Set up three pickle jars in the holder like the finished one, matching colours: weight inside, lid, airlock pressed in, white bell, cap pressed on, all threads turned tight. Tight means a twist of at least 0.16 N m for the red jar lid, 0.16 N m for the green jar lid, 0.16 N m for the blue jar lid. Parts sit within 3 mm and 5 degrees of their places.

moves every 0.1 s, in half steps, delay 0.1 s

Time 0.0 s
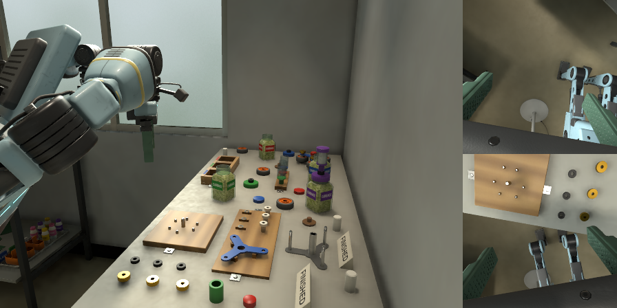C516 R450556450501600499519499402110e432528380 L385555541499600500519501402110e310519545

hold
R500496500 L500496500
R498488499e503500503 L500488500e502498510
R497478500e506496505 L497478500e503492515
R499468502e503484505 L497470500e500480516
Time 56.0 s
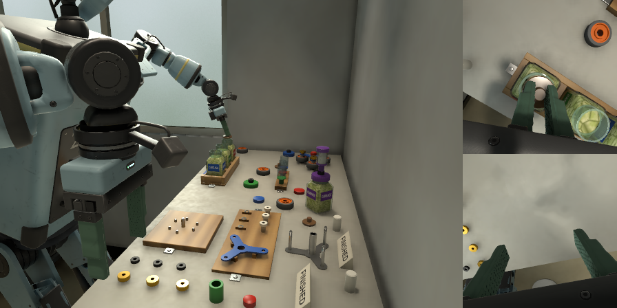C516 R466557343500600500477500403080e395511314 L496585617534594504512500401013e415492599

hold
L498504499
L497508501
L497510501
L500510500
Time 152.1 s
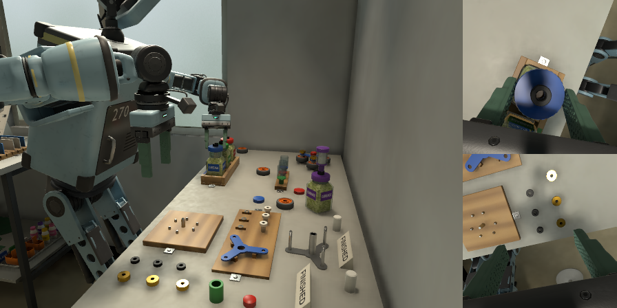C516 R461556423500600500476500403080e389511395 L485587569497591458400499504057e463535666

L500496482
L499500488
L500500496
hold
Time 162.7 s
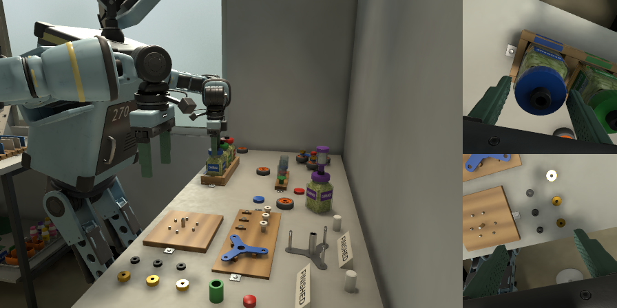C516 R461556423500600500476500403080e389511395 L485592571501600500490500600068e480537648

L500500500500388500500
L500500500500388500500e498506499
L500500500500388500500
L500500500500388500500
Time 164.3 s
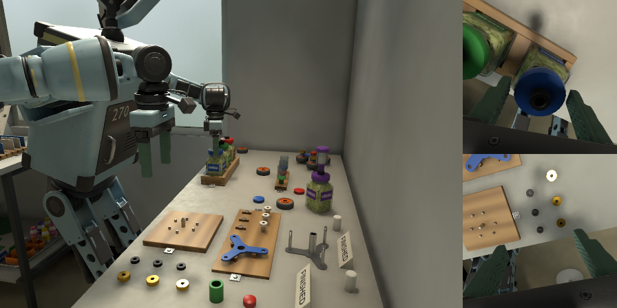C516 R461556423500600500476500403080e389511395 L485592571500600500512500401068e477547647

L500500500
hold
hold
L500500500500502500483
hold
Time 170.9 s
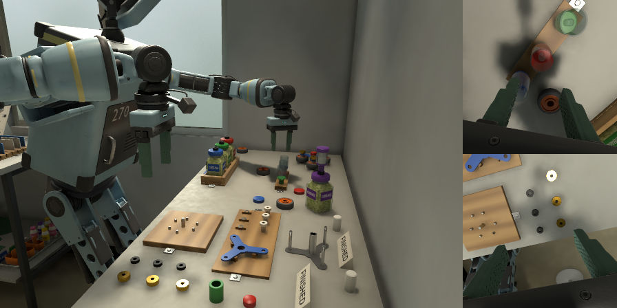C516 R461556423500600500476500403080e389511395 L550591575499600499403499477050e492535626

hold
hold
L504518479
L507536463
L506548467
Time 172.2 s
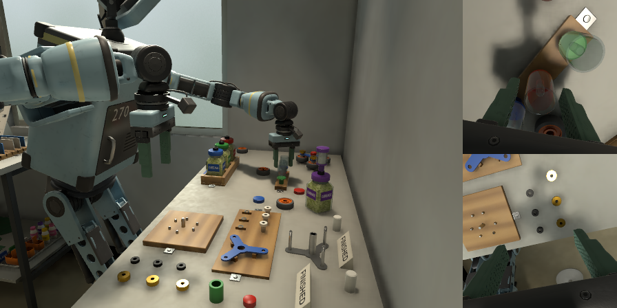C516 R461556423500600500476500403080e389511395 L551606569500600500402500478050e492541618

L500500500
hold
hold
hold
L497470501
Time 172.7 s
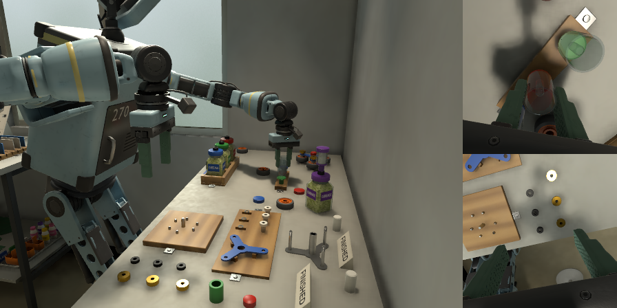C516 R461557423500600500476500403080e389511395 L551606569500600500403500478033e492541618

L493440505500498500500
L482412518500492500500e499458542
L466400532500488500500
L446400549499482502500
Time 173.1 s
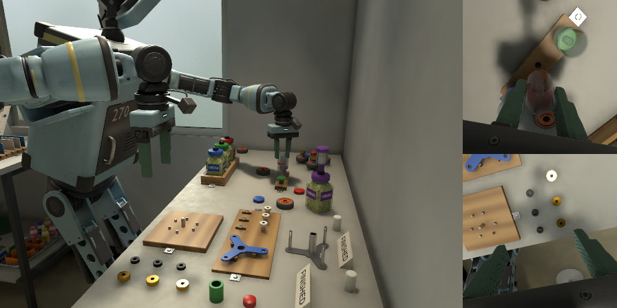C516 R461557423500600500476500403080e389511395 L548591571501600500403501474033e492534627

L431412561501474503500
L419430571501470503500
L411446578501468503500
L406458582499466502500e434476599
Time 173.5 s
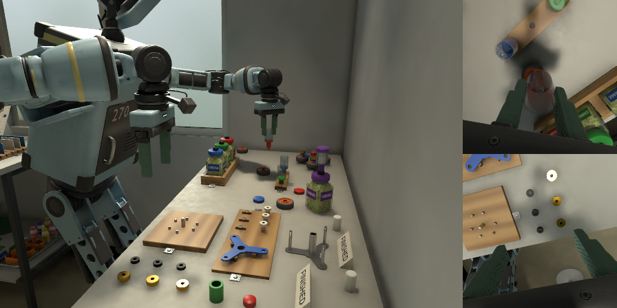C516 R461557423500600500476500403080e389511395 L535575582501600500409501459033e486530642

L405466584499466502500
L403474585501464503500
L403480585501464503500
L407490581501466503500
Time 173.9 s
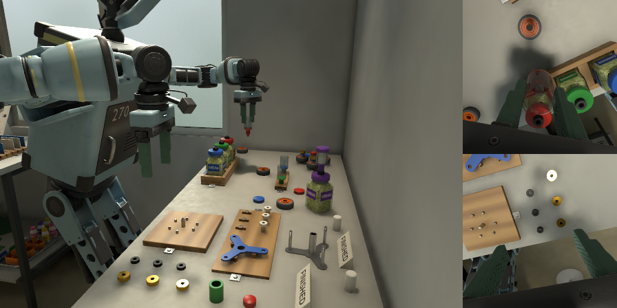C516 R461557423500600500476500403080e389511395 L512567603501600500425501434033e465524667

L419502571499470502500
L443518550499478502500
L468526528500488500500
L486520513502496501500
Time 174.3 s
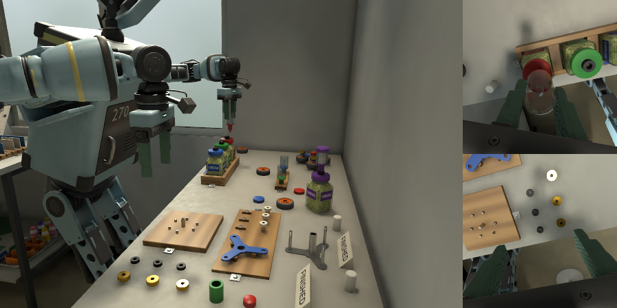C516 R461556423500600500476500403080e389511395 L497568616500600499439500421033e448520676

hold
hold
hold
L500500500
L497504501
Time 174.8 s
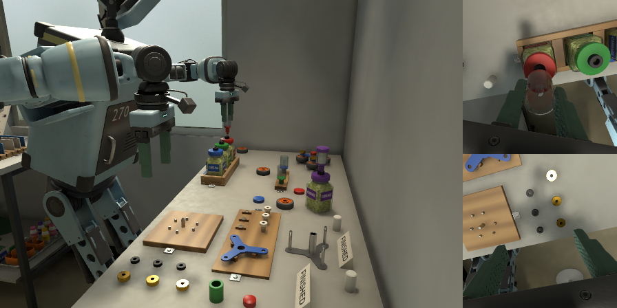C516 R461556423500600500476500403080e389511395 L496570617500600500439500421033e448520677

L496508500
L497510501
L499510502
L500510500
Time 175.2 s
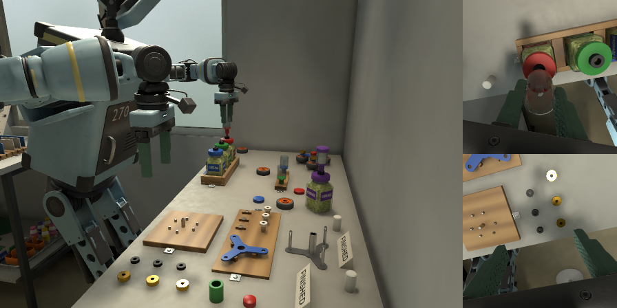C516 R461557423500600500476500403080e389511395 L496572617500600500439500421033e447520677

L500512500
L500512500
L500510500
L500510500
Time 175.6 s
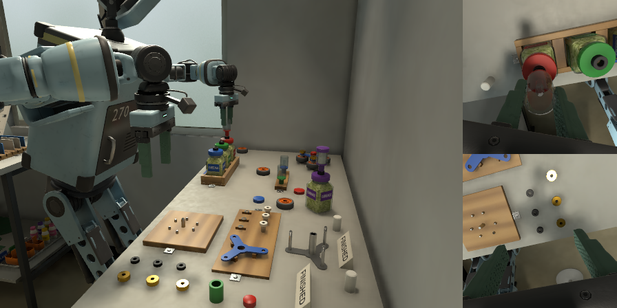C516 R461557423500600500476500403080e389511395 L496574617500600500439500421033e447520677

L500510500
L500514500
L500520500
L500524500
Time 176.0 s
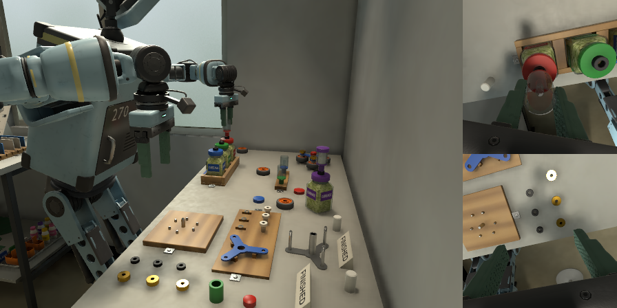C516 R461557423500600500476500403080e389511395 L496574617501600500439501421033e447520677

L500528500
L500532500
L500536500
L500540500499500502500
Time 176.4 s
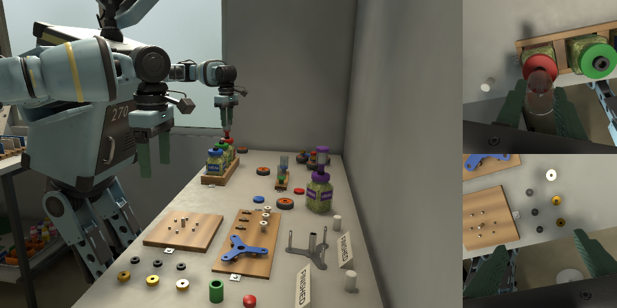C516 R460557423500600500476500403080e389511395 L496575617501600500439501420033e447520677

R504500502 L502502501
R505500503
hold
hold
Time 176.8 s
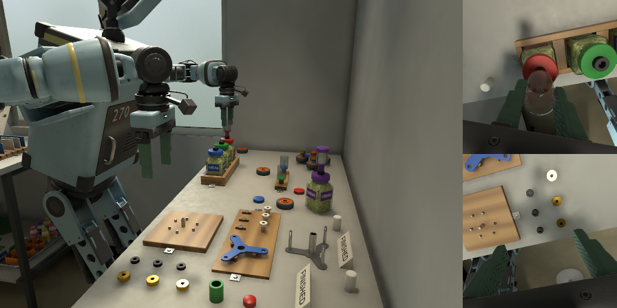C516 R461557423500600500476500403080e389511395 L496574617500600500439500420033e447520677

hold
hold
L499498497
L498494499
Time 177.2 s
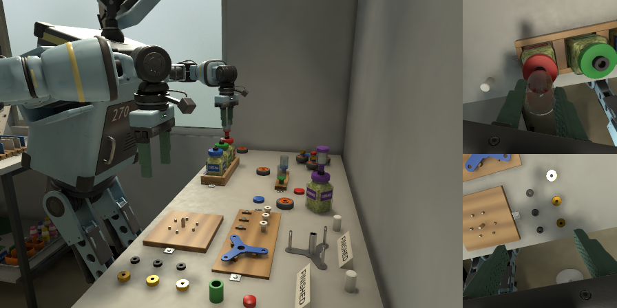C516 R461557423500600500476500403080e389511395 L496574617501600500439500420033e447520677

hold
L500494500
hold
hold
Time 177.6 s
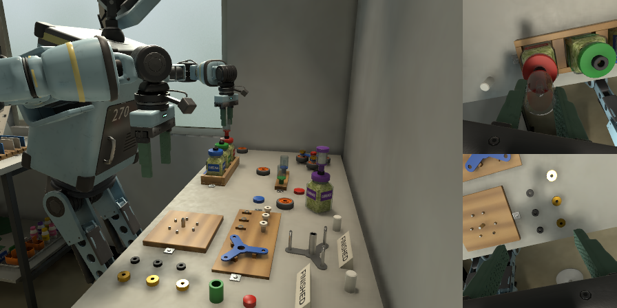C516 R461557423500600500476500403080e389511395 L496574617500600500439500420033e447520677

hold
L500498500
L500500500500500500513
L500502500
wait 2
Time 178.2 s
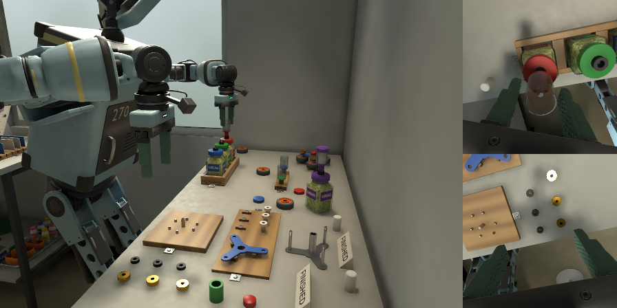C516 R461557423500600500476500403080e389511395 L496574617501600500439500420046e447520677

L500496500
L498474499
L499450497
L504440493
